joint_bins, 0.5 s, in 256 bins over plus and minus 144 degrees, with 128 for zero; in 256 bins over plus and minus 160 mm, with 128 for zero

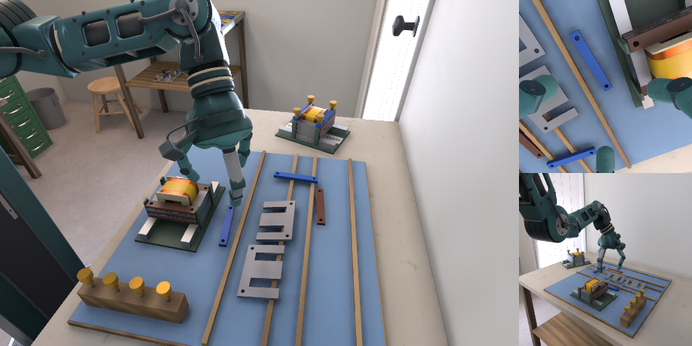R joints -16 18 83 -31 -86 -116, 496 74 122, -7 7 -100, -64 76 10, 84, tips 0 -54 153, 42 24 152, -42 24 153. Torso joints 828. Base. Camera 665 -288 455, -21 74 -64, 97 25 -3

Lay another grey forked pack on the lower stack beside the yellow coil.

131 132 109 135 171 100 184 128 123 128 137 132 128 119 133 128 128 128 128 128
